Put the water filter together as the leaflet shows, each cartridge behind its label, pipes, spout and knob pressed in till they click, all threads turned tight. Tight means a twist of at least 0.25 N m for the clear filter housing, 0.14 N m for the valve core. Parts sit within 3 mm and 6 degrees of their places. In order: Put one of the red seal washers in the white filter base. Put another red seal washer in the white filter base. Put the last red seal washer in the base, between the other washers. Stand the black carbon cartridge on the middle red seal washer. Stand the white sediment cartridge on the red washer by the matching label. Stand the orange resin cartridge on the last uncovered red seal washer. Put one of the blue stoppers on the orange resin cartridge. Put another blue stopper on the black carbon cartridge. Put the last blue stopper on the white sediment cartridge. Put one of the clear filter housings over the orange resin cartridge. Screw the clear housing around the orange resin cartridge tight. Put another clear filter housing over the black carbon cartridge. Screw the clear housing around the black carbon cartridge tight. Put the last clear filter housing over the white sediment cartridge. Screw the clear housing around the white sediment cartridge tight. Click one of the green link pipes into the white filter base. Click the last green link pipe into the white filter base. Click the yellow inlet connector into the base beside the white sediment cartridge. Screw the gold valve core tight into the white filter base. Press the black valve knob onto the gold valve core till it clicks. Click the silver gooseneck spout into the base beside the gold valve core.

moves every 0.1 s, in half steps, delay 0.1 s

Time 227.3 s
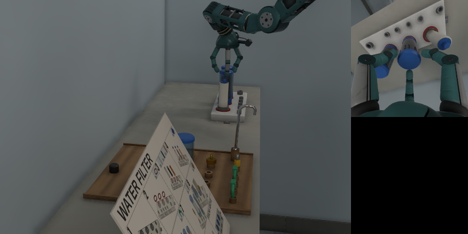C517 R552588697500600500411500455061t500461652i534520652m466519652e583532643

R483464470501474498500i501501500m499501500
R472472449503458500500
R465484429504446498500
R462492411503438497500
R460496397501438498500
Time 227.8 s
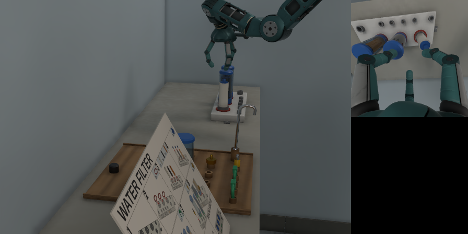C517 R545581684501600503432502427063t500461652i535520652m465520652e584538634

R462500386500442500500
R466502378498444499500
R470504376498450499500
R471504375498454499500
R473506376497456500500
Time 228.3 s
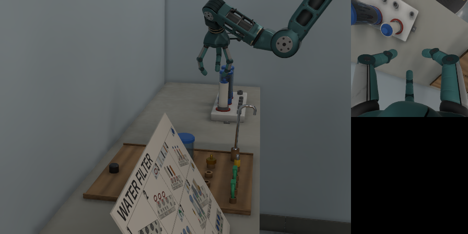C517 R536581653501600503477503403063t500461652i535520652m465520652e589547615

R471506375496456499500
R471506375496454499500
R470506374497450500500
R468506375497448500500
R467504377498448499500
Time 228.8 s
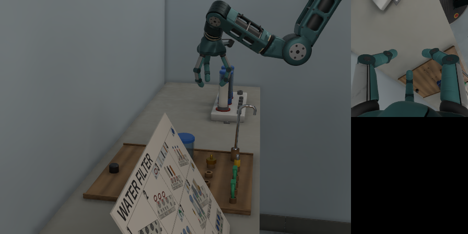C517 R528582619500600502521502402063t500461652i535520652m465520652e592551601

R467504377498448499500
R467506377497448500500
R465506375497448500500
R467506377497448500500
R468506375497450500500
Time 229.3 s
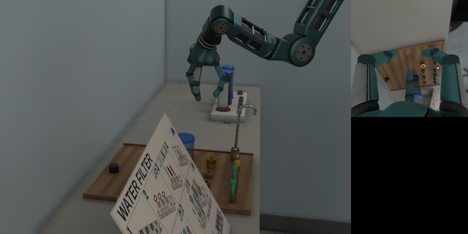C517 R519584586501600502564501423063t500461652i535520652m465520652e590549589

R470506376497452500500
R468504375497450500500
R468504375497450500500
R469502378499450502500
R467502380499452502500
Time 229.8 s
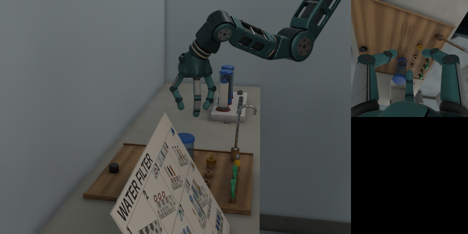C517 R511585552501600501592500460063t500461652i535520652m465520652e584543577

R471504388497454500500
R474506403497460500500
R479512428496470502500
R484514453497480503500
R492514478499490502500
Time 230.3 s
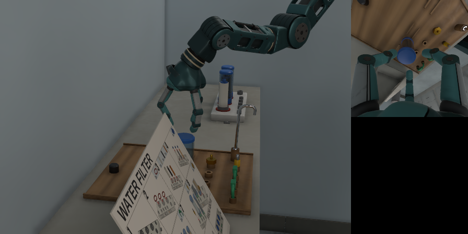C517 R505587526501600500600499495063t500460652i535520652m465520652e577532564

R497510495
hold
hold
hold
hold
hold
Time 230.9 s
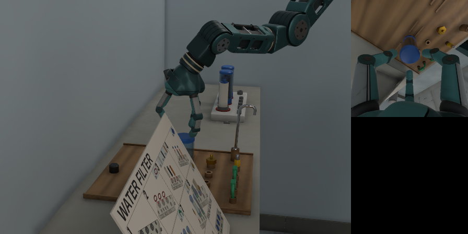C517 R504589525500600500600500498063t500460652i535520652m465520652e576530562

hold
R500500503
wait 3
R503510500
R503522500
R503530500
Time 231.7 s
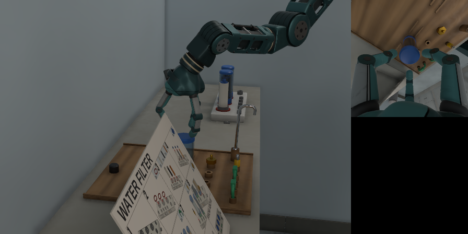C517 R504590525500600500600500498063t500460652i535520652m465520652e576530563

R500528500t500501500i498499500m502499500
R500520500t500504500i496498500m504498500
R499510502
Ri496498500m504498500
R500502500t500503501i497498501m504498501
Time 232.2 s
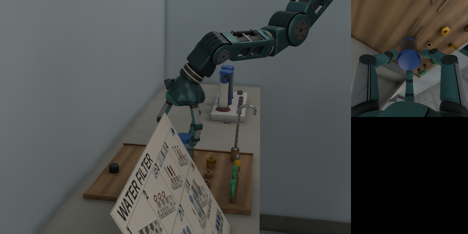C517 R504596525500600500600500498057t500464652i532519652m468518652e576530562

Rt500503501i497498501
Rt500499500i499500500m501500500
Rt500509497i487493495m513493495
Rt500520493i475486488m525486488
Rt500527488i467481481m533481481
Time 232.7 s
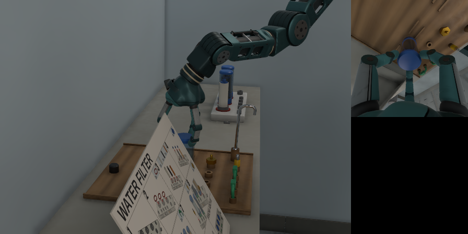C517 R504596525500600500600500498050t500466652i529517652m471517652e575530562

Rt500526489i468481482
R500492503m531482483
R500480503
R504470517500502500500
R513466544500508500500
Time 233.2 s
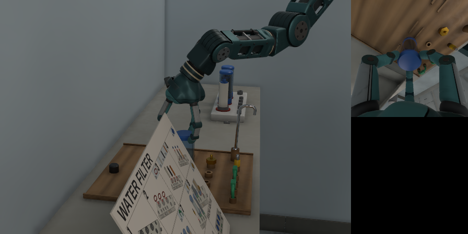C517 R504593525500600500600500498049t500467652i528516651m472516652e576530563

R523466576500516500500
R528468598498520499500
R532470612500522497500
R534470619501524498500
R536470620501524498500
